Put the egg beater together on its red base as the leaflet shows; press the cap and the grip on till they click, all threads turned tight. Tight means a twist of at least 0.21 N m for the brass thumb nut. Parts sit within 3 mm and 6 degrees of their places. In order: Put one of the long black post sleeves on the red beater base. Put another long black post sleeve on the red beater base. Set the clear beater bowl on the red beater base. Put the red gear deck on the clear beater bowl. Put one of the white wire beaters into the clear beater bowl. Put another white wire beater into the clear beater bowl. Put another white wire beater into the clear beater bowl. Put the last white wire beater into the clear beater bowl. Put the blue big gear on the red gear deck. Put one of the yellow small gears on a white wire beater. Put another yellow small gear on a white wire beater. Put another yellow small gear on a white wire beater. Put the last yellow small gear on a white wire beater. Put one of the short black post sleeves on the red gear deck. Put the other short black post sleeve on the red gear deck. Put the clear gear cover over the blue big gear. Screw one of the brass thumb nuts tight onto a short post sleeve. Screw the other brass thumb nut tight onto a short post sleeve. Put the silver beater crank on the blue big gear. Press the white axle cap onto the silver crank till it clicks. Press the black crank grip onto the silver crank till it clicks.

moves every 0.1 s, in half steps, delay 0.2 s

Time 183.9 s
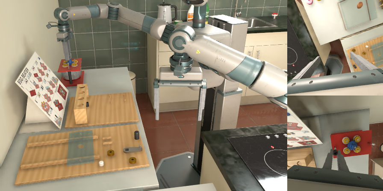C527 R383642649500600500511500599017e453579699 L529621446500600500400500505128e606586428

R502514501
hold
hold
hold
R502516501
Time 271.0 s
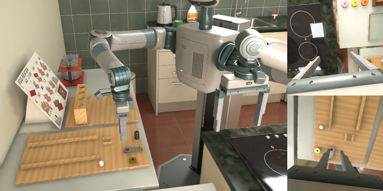C527 R484668475500600501472499596042e454589558 L574621433500600500402500478128e653586436

R545528423497468501500
R529520451497478501500
R513510477
R503502492
hold
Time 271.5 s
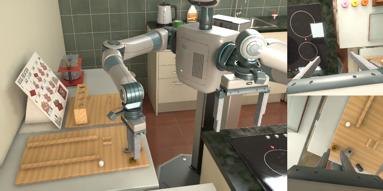C527 R491673462500600501455499589042e467596544 L574621433500600500402500478128e653586436

hold
hold
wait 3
R498498506
hold
hold
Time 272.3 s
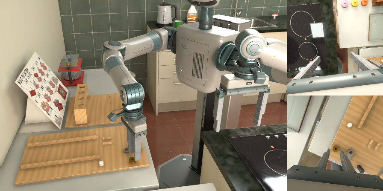C527 R491673462500600500455500589042e467596544 L574621433500600500402500478128e653586436

hold
R496508500
R490518498
R490530498
R494534500
R497530503
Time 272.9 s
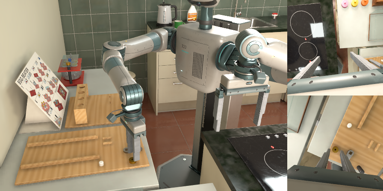C527 R490675462500600500455500589042e467598543 L574621433500600500402500478128e653586436

R499522504
hold
R501504503
hold
R501498503500500500480
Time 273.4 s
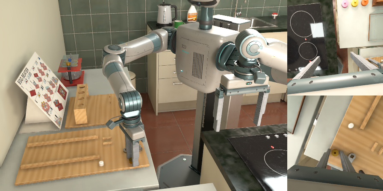C527 R489681462500600500455500589042e467600543 L574621433500600500402500478128e653586436

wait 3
R501498503500500500493
hold
hold
R494486515500496500500
R486472531500490500500
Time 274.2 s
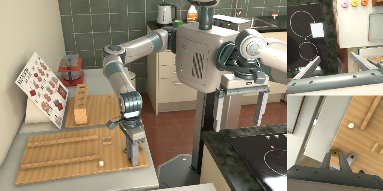C527 R489681461500600501455500589028e468601543 L574621433500600500402500478128e653586436

R469462561498480499500
R456460590498472499500
R446462610500468500500
R443464620502466501500
R444466624503464499500
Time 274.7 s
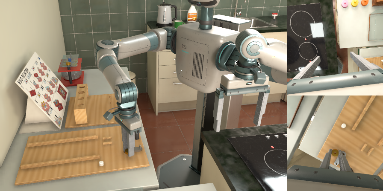C527 R482674477500600499440500580028e455595555 L574621433500600500402500478128e653586436

R442466623503464499500
R442468623503464499500
R442468623503464499500
R441468625502464501500
R441468625502464501500e453478621
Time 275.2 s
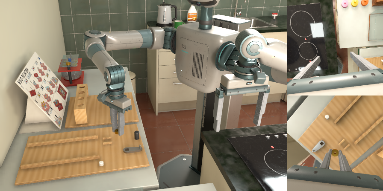C527 R470668500500600500423500564028e439590579 L574621433500600500402500478128e653586436

R441470625502464501500
R442470623503462499500
R442472623503462499500
R440472623501464498500
R439472625500464500500
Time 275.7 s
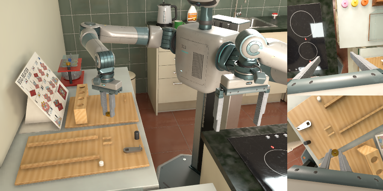C527 R458661526500600500408500540028e430587606 L574621433500600500402500478128e653586436

R442472623502464501500e492494631
R442472623502464501500e500494628
R442474623502464501500e507498626
R442474623502464501500e512504628
R442474623502464501500e518508624
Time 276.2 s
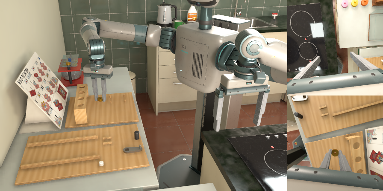C527 R445656552500600500401500514028e429586636 L574621433500600500402500478128e653586436

R442474623503464499500e524508620
R440474623503464499500e529510617
R440474623500464500500e535514613
R442476623500464500500e539516608
R442476622502464501500e541516603
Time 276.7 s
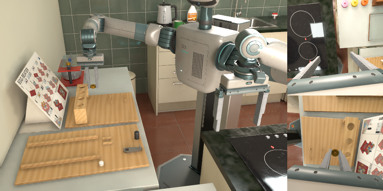C527 R432651578500600500401500487028e434588663 L574621433500600500402500478128e653586436

R442478623502464501500e544512593
R442476622502464501500
R442478623502464501500
R442476622502464501500
R442478623502464501500
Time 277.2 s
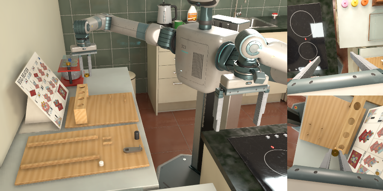C527 R419646604500600500408500461028e445591684 L574621433500600500402500478128e653586436

R442478623502464501500
R442480623502464501500
R442480622501464503500
R442480622501464503500
R442482623502464501500
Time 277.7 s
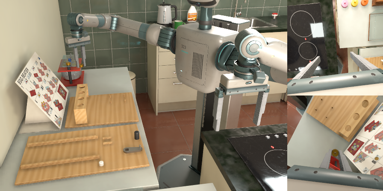C527 R406642630500600499421500438028e454596697 L574621433500600500402500478128e653586436

R440482623502464501500
R440484623502464501500
R440484621501464503500
R442484622501464503500
R442486622501464503500
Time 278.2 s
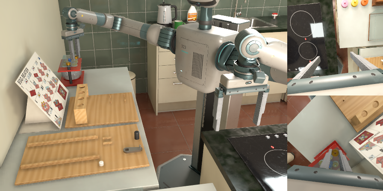C527 R393638656500600499440499420028e459598703 L574621433500600500402500478128e653586436

R440488623502464501500
R440492623504464501500e488486485
R441496619504464501500e484482481
R443498613503466503500
R455500594503472503500
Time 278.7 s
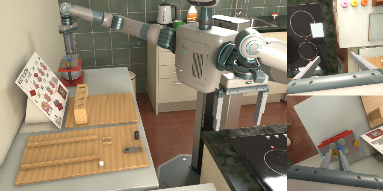C527 R380637682500600499464499407028e458596702 L574621433500600500402500478128e653586436

R465502570503478503500
R479502539
hold
R499496504
hold
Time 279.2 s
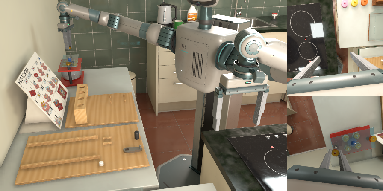C527 R373638697499600500478499403028e455594699 L574621433500600500402500478128e653586436

hold
hold
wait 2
R504496495
hold
hold
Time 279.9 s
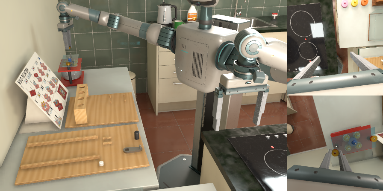C527 R373637696499600500478500403028e455594699 L574621433500600500402500478128e653586436

R503498499
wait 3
R510510497
R515524495
R517534494
R515534495498500499500
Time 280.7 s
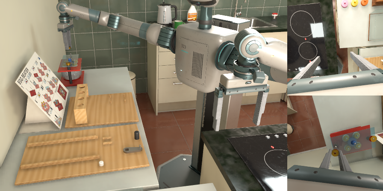C527 R374639696499600500478500402028e456595700 L574621433500600500402500478128e653586436

R510528495
R506522500
R504514500
hold
hold
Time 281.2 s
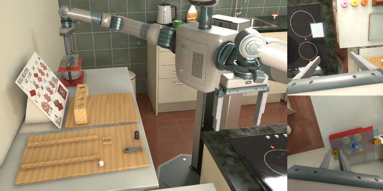C527 R376646695500600500478500402028e458598703 L574621433500600500402500478128e653586436

hold
R502502501
R502506501500508500504
R502506501500544500500
R503502499500588500500
R503500499500618500500
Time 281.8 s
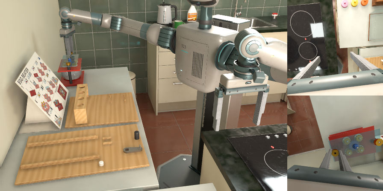C527 R376647695500600499475499403028e459598703 L574621433500600500402500478128e653586436

R503498499500630500500
R503498499500634500500
R503498499499636502500
R503498499499636502500
R503498499500636500500
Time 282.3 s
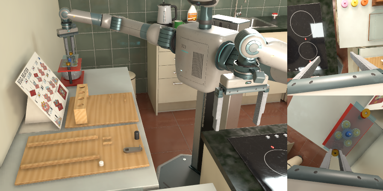C527 R376647695500600500410500457027e459598703 L574621433500600500402500478128e653586436

R503498499500634500500
R503498499499634502500
R503498499499636502500
R503498499499636502500
R503498499499636502500
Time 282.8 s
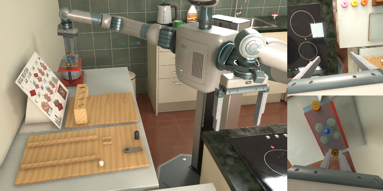C527 R376647695500600500415500553027e458598703 L574621433500600500402500478128e653586436

R503498499499636502500
R501498498499636502500e500494500 Le497500501
R503498499499636502500
R501498498499636502500
R503498499499638502500
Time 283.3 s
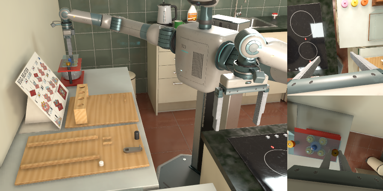C527 R376647695500600500508500600027e459598703 L574621433500600500402500478128e653586436

R503498499500636500500
R503498499500636500500
R503498499499636502500
R503498499499636502500
R503498499499636502500
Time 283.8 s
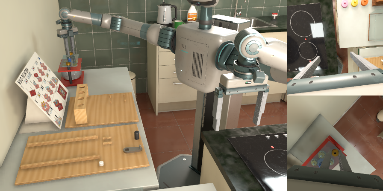C527 R376647695500600500589500546027e459598703 L574621433500600500402500478128e653586436

R503498499497636501500
R503498499497636501500
R503498499499636502500
R503498499500634500500
R503498499500628500500
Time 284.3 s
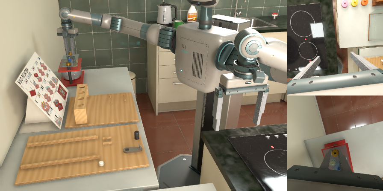C527 R376648695500600500591500458027e459599703 L574621433500600500402500478128e653586436

R503498499500590500500
R503498499500548500500
hold
hold
hold
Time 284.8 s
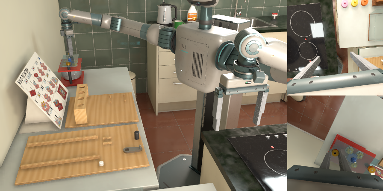C527 R375648695500600500543500410027e458599702 L574621433500600500402500478128e653586436

hold
R503498499499500502510
hold
hold
R502498501500500500500
R502498501500476500500
